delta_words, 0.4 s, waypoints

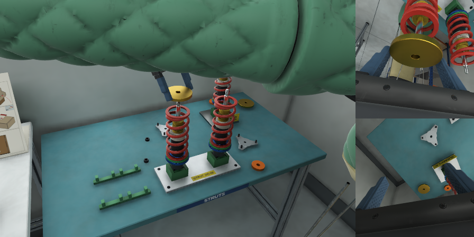R 406 363 936, 0 100 0, -100 0 -6, 106. L 11 376 715, 38 86 -34, 67 0 75, 86. Camera 744, 1 55 83, 100 -2 0

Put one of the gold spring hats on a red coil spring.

R right 0 L down 3 near 1 close 10
